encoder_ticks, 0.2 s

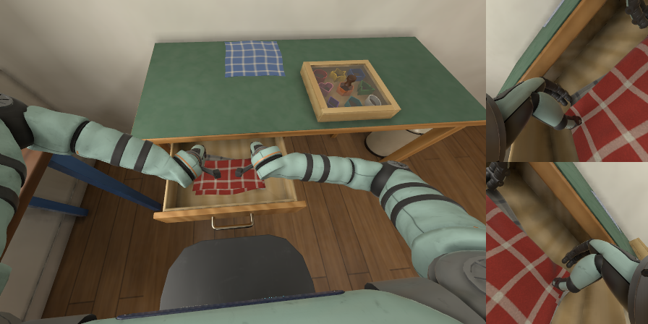R joints 52 40 -64 117 44 -105 114, 469 -84 712, 5 -1 -100, 100 0 5, 32, tips 13 17 104, 17 61 106, 3 62 106. L joints 91 46 -110 119 47 -85 144, 470 103 712, 5 0 -100, -100 0 -5, 32, tips 12 -17 105, 18 -62 105, 4 -62 105. Torso joints 164. Base. Head -5 50. Camera 185 -7 1257, 45 -6 -89, -9 -100 2
2635,2498,1317,3383,2548,854,3342,32,13,17,104,17,61,106,3,62,106,3086,2567,796,3403,2586,1082,3692,32,12,-17,105,18,-62,105,4,-62,105,164,0,0,2048,1991,2616

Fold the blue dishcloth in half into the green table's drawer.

2639,2500,1329,3396,2568,835,3344,32,13,17,104,17,61,106,4,62,106,3101,2575,797,3417,2601,1077,3692,33,12,-17,105,18,-62,106,4,-62,106,164,0,0,2048,1990,2616
